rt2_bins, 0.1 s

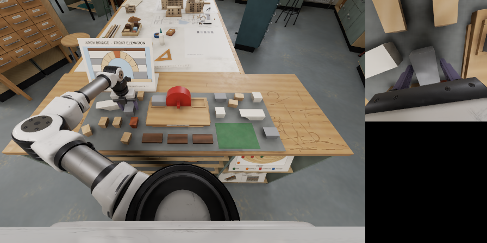R 754 297 37, 0 0 -100, 8 -100 0, 68. Base. Head 0 55. Camera 242 0 632, 57 0 -82, 0 -100 0

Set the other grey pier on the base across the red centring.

0 128 128 128 130 128 128 161 128 128 128 128 128
